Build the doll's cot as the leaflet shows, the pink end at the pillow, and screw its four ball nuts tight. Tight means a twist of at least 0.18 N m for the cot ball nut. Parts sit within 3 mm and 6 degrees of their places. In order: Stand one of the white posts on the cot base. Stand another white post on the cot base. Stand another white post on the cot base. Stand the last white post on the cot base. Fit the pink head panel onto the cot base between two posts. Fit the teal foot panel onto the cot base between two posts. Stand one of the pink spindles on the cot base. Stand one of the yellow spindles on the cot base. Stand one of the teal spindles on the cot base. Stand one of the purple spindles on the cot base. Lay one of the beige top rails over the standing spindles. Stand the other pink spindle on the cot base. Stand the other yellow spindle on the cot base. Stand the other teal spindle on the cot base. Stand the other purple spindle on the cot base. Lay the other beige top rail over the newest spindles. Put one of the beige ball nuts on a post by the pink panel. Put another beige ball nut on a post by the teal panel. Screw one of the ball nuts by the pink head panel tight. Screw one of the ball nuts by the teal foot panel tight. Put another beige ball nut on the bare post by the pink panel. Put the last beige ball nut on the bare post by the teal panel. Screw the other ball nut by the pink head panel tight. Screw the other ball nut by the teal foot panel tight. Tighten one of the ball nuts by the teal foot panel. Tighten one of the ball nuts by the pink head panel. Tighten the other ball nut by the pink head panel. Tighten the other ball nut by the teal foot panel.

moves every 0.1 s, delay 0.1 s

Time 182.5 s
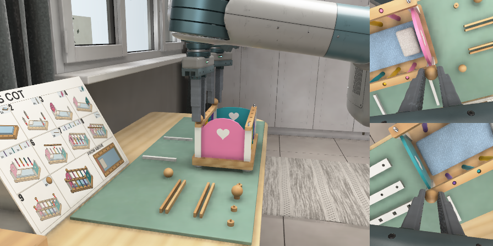C515 R527555547500600500417500444026e581474612 L510555481500600500452500412025e509487396

R501500500500575500500 L500500499500575500500
R501500500500568500500 L500500499500568500500
R500500500500547500500 L500500499500547500500
hold
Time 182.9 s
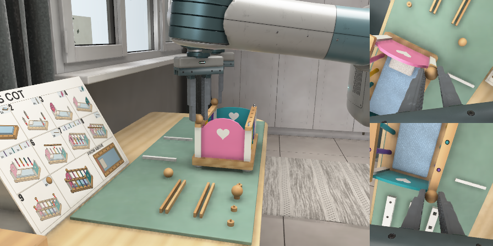C515 R527555547500600499402500519026e581470611 L510555481501600500404501472025e509489397

hold
R501499499500504500500 L501500500
hold
hold
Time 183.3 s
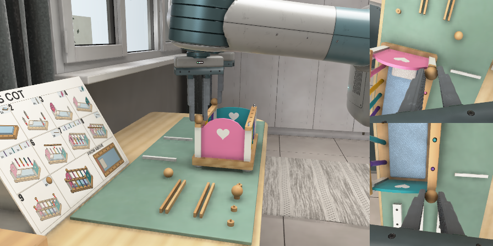C515 R527555547500600499406500533026e581469610 L510555481501600500401501486025e509490396

hold
R501500499500500500514 L501500499500500500514
R501500499500500500506 L501500499500500500506
hold
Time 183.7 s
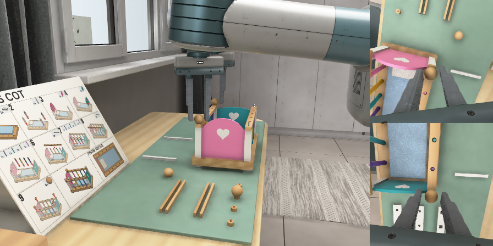C515 R527555547500600499406500534039e581469610 L510555481501600500401501486039e509490397

hold
R501498500500493500500 L501498500500493501500
R501498500500472500500 L501496500500473501500
R501498500500451500500e497507500 L501495500500451500500e501492500
